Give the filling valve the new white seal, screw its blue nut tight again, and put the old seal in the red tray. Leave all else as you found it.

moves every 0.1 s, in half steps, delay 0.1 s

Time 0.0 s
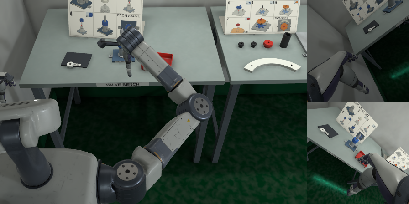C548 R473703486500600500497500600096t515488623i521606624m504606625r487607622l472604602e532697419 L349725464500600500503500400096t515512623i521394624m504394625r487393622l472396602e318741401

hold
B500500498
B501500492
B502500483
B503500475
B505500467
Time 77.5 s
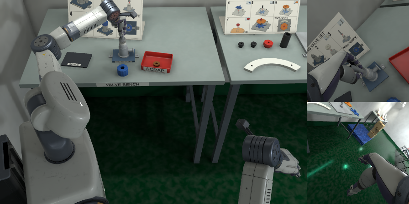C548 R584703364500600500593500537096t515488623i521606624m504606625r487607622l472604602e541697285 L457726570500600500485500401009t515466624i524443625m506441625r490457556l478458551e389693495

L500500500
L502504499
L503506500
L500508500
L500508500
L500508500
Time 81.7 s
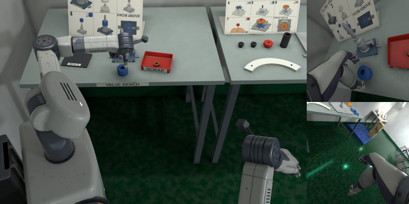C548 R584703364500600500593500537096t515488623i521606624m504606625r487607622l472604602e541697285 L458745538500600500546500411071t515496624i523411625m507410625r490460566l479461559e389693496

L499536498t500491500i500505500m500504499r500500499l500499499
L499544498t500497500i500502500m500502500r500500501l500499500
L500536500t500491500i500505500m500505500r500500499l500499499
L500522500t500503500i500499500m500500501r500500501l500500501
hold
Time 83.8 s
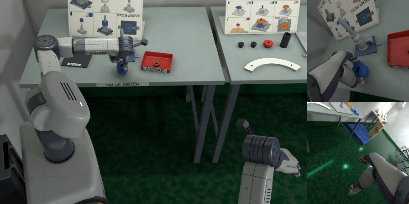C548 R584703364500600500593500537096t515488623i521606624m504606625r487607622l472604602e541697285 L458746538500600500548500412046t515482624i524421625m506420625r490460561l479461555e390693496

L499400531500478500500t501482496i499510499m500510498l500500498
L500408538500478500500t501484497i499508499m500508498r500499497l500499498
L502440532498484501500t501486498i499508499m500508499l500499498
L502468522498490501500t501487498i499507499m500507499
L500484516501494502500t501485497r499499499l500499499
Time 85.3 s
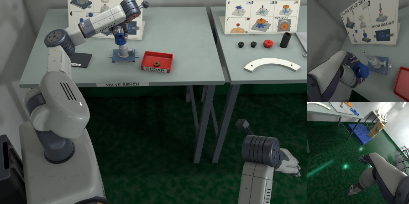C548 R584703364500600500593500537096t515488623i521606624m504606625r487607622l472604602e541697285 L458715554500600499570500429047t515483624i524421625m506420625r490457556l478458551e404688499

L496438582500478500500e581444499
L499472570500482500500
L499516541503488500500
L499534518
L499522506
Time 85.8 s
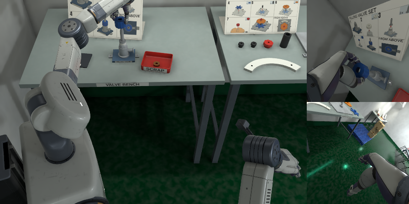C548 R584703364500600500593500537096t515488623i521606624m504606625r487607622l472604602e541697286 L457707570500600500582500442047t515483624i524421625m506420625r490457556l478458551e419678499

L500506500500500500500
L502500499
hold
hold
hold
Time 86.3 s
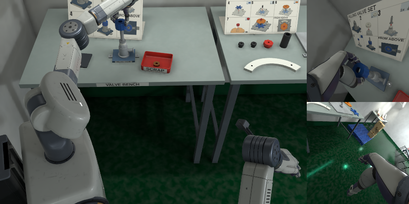C548 R584703364500600500593500537096t515488623i521606624m504606625r487607622l472604602e541697286 L457708571500600500582500443047t515483624i524421625m506420625r490457556l478458551e419678499

L502520499500488500500
L503540498500474500500
L504550499500466500500
L503546500500464500500
L500542500500464500500
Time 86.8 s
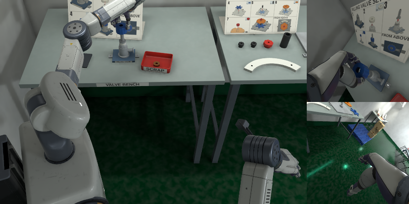C548 R584703364500600500593500537096t515488623i521606624m504606625r487607622l472604602e541697286 L458716571500600500591500459047t515483624i524421625m506420625r490457556l478458551e425680500

L497540500500462500500
L500540500500464500500
L500542500500468500500
L500538500500476500500
L500530500500484500500
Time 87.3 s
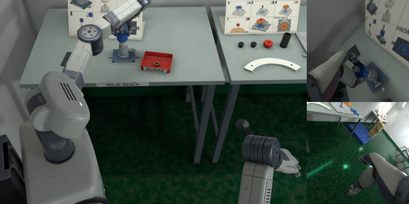C548 R584703364500600500593500537096t515488623i521606624m504606625r487607622l472604602e541697286 L457726571500600500599500487047t515483624i524421625m506420625r490457556l478458551e436684499

L500516500500492500500
hold
hold
hold
L500500500
L500504500
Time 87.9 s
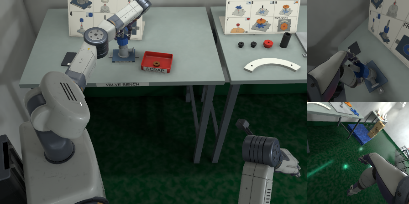C548 R584703364500600500593500537096t515488623i521606624m504606625r487607622l472604602e541697286 L458730571500600500600500494047t515483624i524421625m506420625r490457556l478458551e440686498

L500508500
L500510500
L500510500
L500510500
L500506500t501481497i498510499m501510498
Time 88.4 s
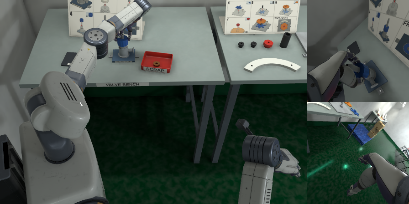C548 R584703364500600500593500537096t515488623i521606624m504606625r487607622l472604602e541697286 L458733571500600500600500494047t516483624i524421625m506420625r490457556l478458551e439687498

L500498500
L500500500
hold
hold
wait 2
L500500497500510500500
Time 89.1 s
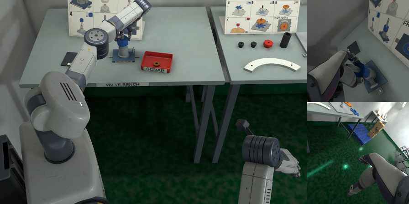C548 R584703364500600500593500537096t515488623i521606624m504606625r487607622l472604602e541697286 L457733571500600500600500494047t516483625i523421625m507420625r490457556l478458551e440687498

L500500497500524500500t500482497i499509499m500509498
L499500498500544500500
L499500498500562500500t499483497m500508498
L499500498499584498500
L499502498499598498500t499484497
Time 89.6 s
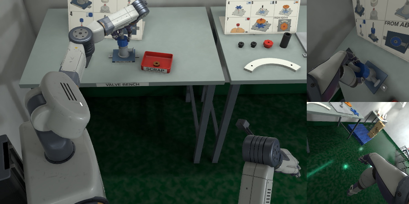C548 R584703364500600500593500537096t515488623i521606624m504606625r487607622l472604602e541697285 L458733571500600500587500451047t516483625i523421626m507420625r490457556l478458551e419687501

L499502498500606500500
L499500498500610500500
L499500498500612500500
L499502498500610497500t499482496
L498502497500610497500
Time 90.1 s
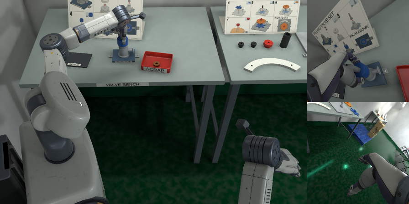C548 R584703364500600500593500537096t515488623i521606624m504606625r487607622l472604602e541697285 L457733570499600500518500402047t516483625i523421626m507420625r490457556l478458551e396693498

L497500500500608500500e447524478
L497500500500604500500i499511499m500511498
L498500501500598497500t500481496i499512498
L498500501500596497500
L498500501499596498500
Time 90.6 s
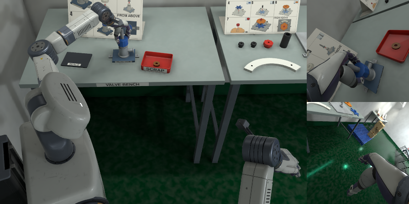C548 R584703364500600500593500537096t515488623i521606624m504606625r487607622l472604602e541697286 L457733570500600500426500433047t515482624i524421625m507420625r490457556l478458551e385698494

L498502501500594500500
L498502501500590500500e573468521
L498502501500584500500
L500500503500556500500
L501500502500524500500
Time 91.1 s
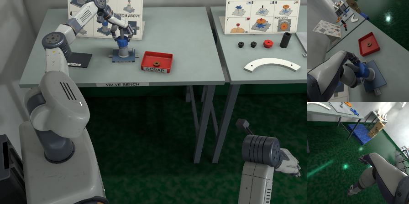C548 R584703364500600500593500537096t515488623i521606624m504606625r487607622l472604602e541697285 L457733570500600500400500500047t515482624i524421625m507420625r490457556l478458551e403691499

hold
Lt501481496i498510499m500510498
L500500500t501484497i499508499m500508498
L503500500500498500500t500493499i499503500m500504499
L503500500500496500500t500501500i500499500m500499500
L503500500500492500500t500502500i500497500m500497500
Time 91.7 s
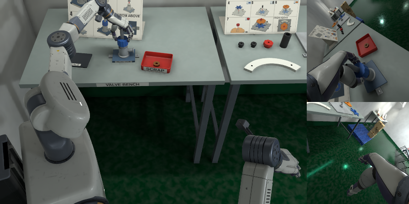C548 R584703364500600500593500537096t515488623i521606624m504606625r487607622l472604602e541697285 L457733570500600500400500502048t515483624i524421625m507420625r490457556l478458551e404691500

L501500502500486500500t500504500i500495500m500495500
L500502500500460500500t500508500i500493500m500493500r500501504l500501503
L500502500500428500500t501508500i500496500m500497500
L499500498500410500500t500504500r500502507l501502506
L499498498502406499500l500501504
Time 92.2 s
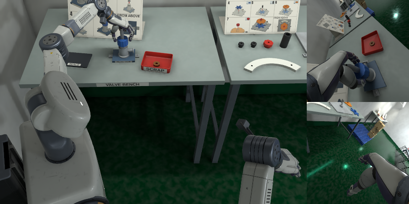C548 R584703364500600500593500537096t515488623i521606624m504606625r487607622l472604602e541697285 L457733571499600499406499465064t515493624i524414625m507414625r490458559l478459553e390695496

L502498499502406499500t500499500r500499503l500500503
L503500500500406500500r500500502l500500502
L501500502500404500500r500500502
L501500502500398500500
L500500500500390500500r500501501l500500501
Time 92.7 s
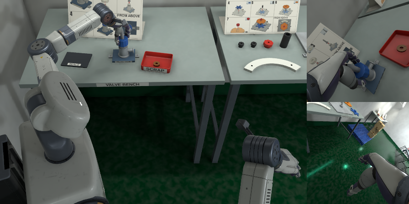C548 R584703364500600500593500537096t515488623i521606624m504606625r487607622l472604602e541697285 L457733570500600499456499410063t515492624i524414625m507414625r490459564l478460558e385696494

L501500502500386500500r500501501
L501502502498382501500
Re502500499 L501502502500382503500l501500501e605472524
L500502500500384503500
L499498498498392501500
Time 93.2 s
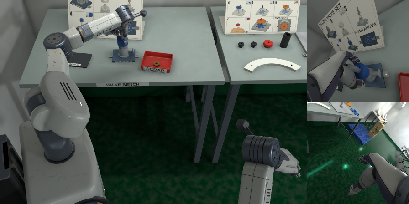C548 R584703364500600500593500537096t515488623i521606624m504606625r487607622l472604602e541697285 L457733571501600501562500422063t515492624i524414625m507414625r490460566l479461559e409690500

L500502497497406502500
L502500499497416502500
L500502497498438501500
L500500497498470501500
L499500498
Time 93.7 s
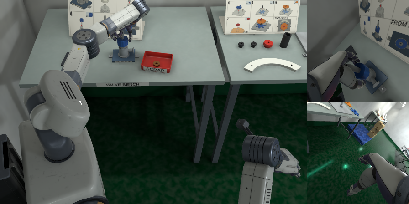C548 R584703364500600500593500537096t515488623i521606624m504606625r487607622l472604602e541697285 L457733571501600500598500480063t515492624i524414625m507414625r490460566l479461560e430689500

hold
Lt500498500i500502500m500501500
L500500500500502500500t500495500i500505500m500505500
L500500500500504500500t500495500i500505500e492492499
L500500500500504500500t500495500i500505500m500505500
